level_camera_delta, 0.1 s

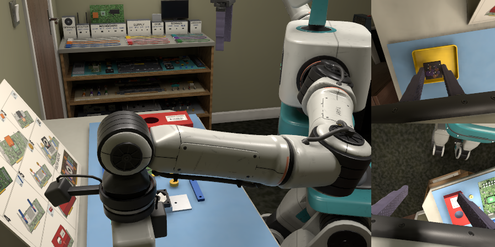R 123 267 1227, 0 100 0, -26 0 -97, 128. L -70 460 393, 0 100 1, -22 -1 98, 43. Base. Camera 1393, 0 41 91, 100 0 0

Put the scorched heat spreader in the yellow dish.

R500500500 L498508486499500500488 B500500500
